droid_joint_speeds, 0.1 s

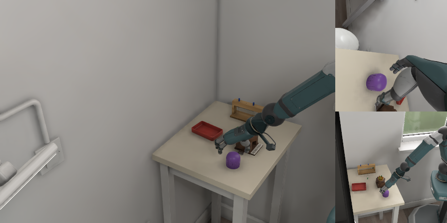R joints -23 11 126 -1 -37, 528 190 72, 32 -25 -91, 62 78 0, 79, tips 15 0 125, 21 94 126, 4 94 126. Torso joints 473. Camera -292 991 923, 72 -46 -51, -56 -82 -5

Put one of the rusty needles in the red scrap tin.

[0.15, -0.11, -0.20, 0.43, 0.37, 0.17, 0.000, 0.000, 0.000, 0.000, 0.000, 0.000, 0.000, 0.000, 0.000, 0.000]
